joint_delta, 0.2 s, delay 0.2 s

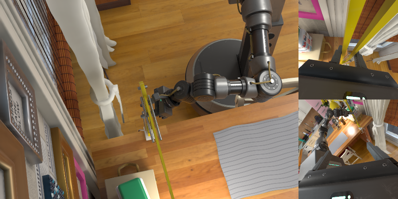R joints 109 30 -41 138 -65 15 -13, 318 -2 1505, 10 85 -51, 88 -32 -36, 110. L joints -3 81 21 99 -58 -8 -93, 543 626 1244, 77 -3 -64, -6 -100 -3, 36. Torso joints 918. Camera 512 1390 2977, 0 -42 -91, -99 11 -5

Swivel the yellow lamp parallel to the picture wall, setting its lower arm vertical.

R500500500499500501499500 L482462575483463518470490
